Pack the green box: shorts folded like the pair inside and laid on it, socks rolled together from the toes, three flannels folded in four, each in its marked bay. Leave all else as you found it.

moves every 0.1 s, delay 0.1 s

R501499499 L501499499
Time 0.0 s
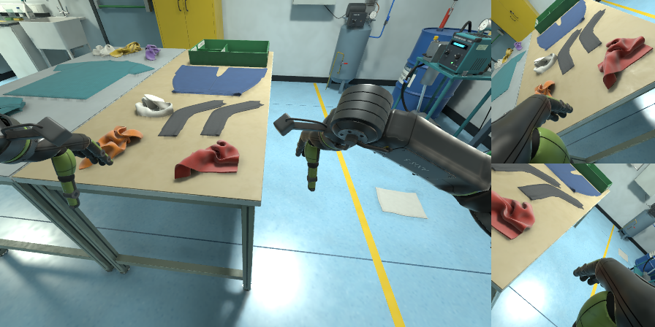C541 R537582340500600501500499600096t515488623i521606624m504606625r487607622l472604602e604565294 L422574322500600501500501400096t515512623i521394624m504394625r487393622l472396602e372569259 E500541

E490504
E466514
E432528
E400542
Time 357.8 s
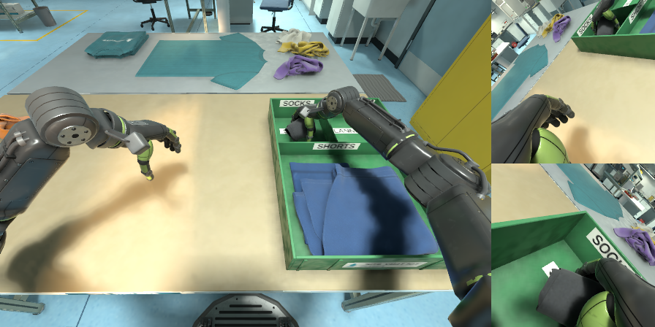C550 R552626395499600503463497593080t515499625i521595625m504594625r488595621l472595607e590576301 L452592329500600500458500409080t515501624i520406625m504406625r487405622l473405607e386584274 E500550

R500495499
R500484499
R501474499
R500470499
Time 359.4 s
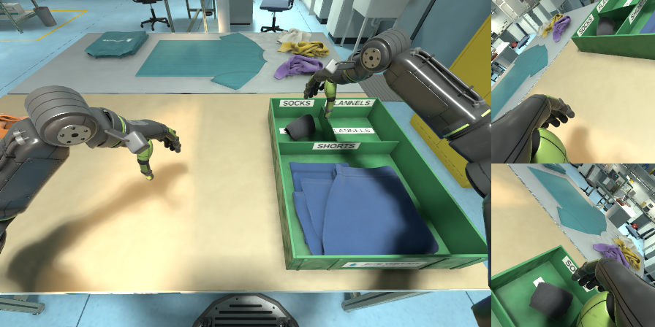C550 R554587381498600506463493593083t515497625i521596625m504595625r488597621l473595607e605562295 L452592330500600500458500409080t515501624i520406625m504406625r487405622l473405607e386584274 E500550

hold
B499502500
B493509500
B484521501
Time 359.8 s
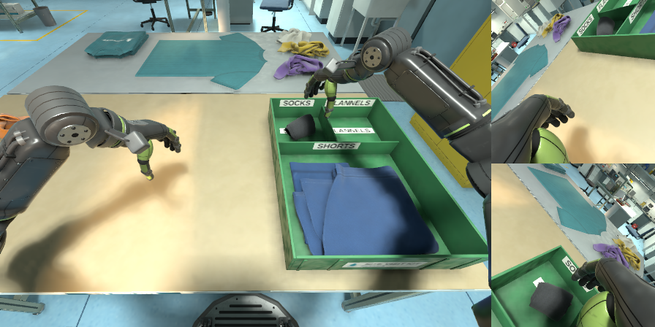C550 R554587381497600506463493593083t515497625i521596625m504595625r488597621l473595607e604562295 L452592329500600500458500409080t515501624i520406625m504406625r487405622l473405607e385584274 E500550

B476533501
B470541501
B468544501
B469542502
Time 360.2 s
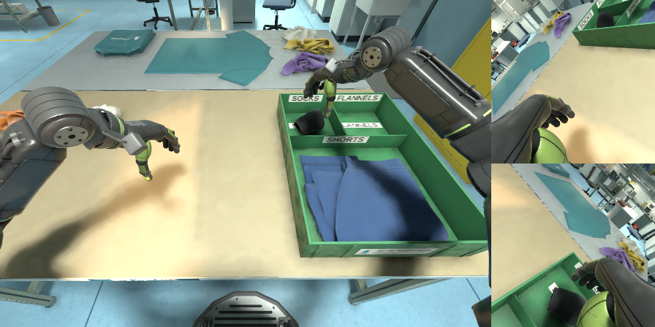C550 R553587381497600506463493593083t515497625i521596625m504595625r488597621l473595607e601562292 L451592329500600500458500409080t515501624i520406625m504406625r487405622l473405607e381584271 E500550

B475534501
B484522501
B493510500
B499505500
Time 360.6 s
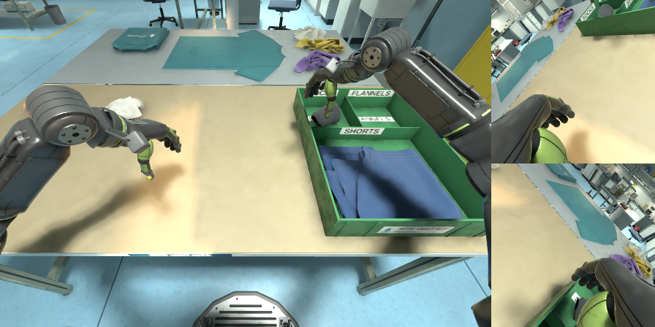C550 R555586382498600507463493593083t515497625i521596625m504595625r488597621l473595607e606562297 L453592330501600500458501409080t515501624i520406625m504406625r487405622l473405607e388584276 E500550

B501508500
B501516500
B501525500
B501532500
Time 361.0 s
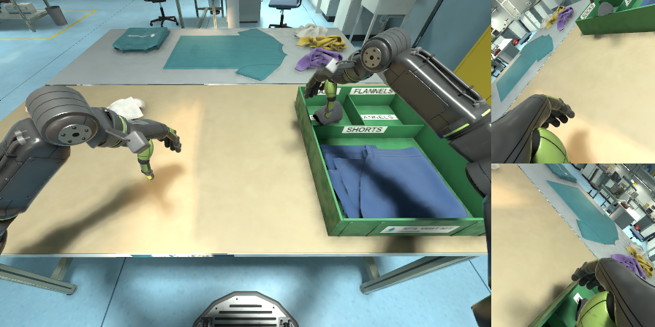C550 R554588382497600506463493593083t515497625i521596625m504595625r488597621l473595607e601562295 L451592330499600500458500409080t515501624i520406625m504406625r487405622l473405607e383584274 E500550

B501538500
B502544499
B502549499
B502553500
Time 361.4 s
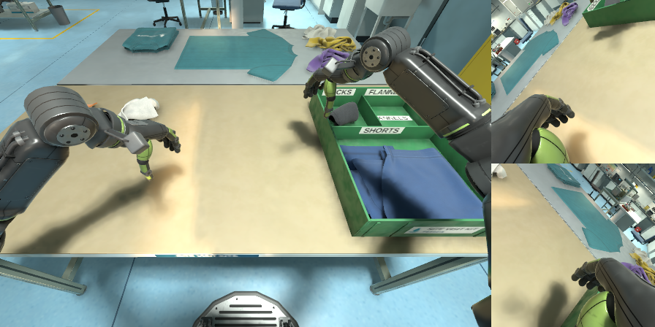C550 R554587381498600507463493593083t515497625i521596625m504595625r488597621l473595607e602562295 L451592330500600500458500409080t515501624i520406625m504406625r487405622l473405607e383584275 E500550

B502558500
B502562499
B502564499
B503566500
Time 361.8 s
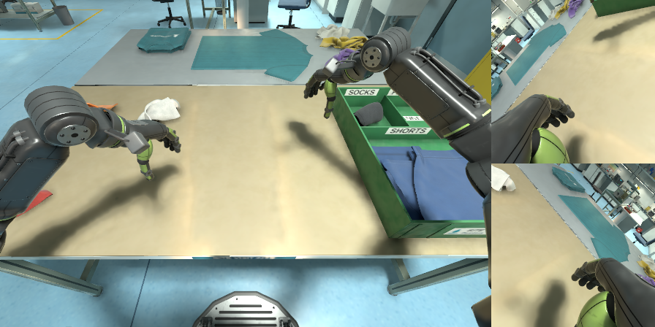C550 R554587381497600506463493593083t515497625i521596625m504595625r488597621l473595607e604562295 L452592329500600500458500409080t515501624i520406625m504406625r487405622l473405607e385584274 E500550

R500499499 B503567500
B503568499
B502567499
B502566500
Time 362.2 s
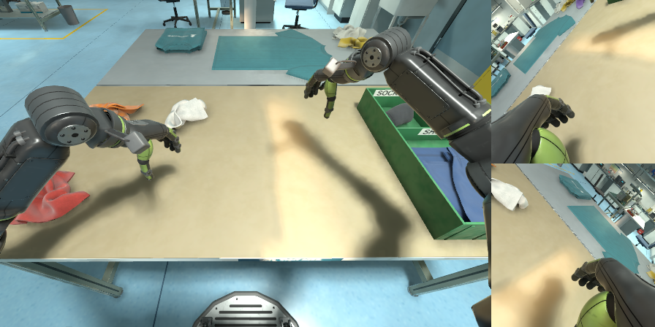C550 R554587381498600506463493593083t515497625i521596625m504595625r488597621l473595607e601562295 L452592330500600500458500409080t515501624i520406625m504406625r487405622l473405607e382584274 E500550

B502564500
B503562499
B503558499
B502554500
